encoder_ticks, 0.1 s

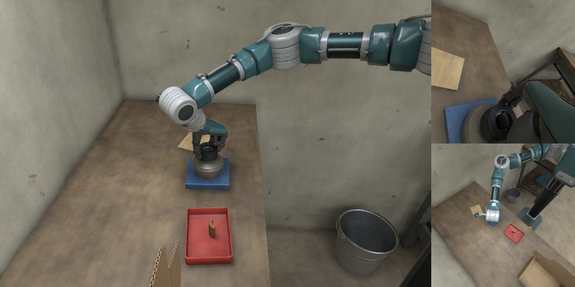R joints 80 33 -98 67 82 -111 172, 550 -257 951, -1 0 -100, -72 -69 0, 53, tips 16 12 124, 24 80 126, 6 79 126, -10 43 56, -22 42 51. Torso joints 793. Base. Camera 521 442 1486, 1 -81 -59, -100 -2 1
2955,2421,929,2813,2983,788,4000,53,16,12,124,24,80,126,6,79,126,-10,43,56,-22,42,51,793,0,0,2048

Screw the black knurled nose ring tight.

2971,2418,898,2812,3002,803,3997,55,16,12,124,24,82,126,6,81,126,-10,42,56,-21,42,51,794,0,0,2048
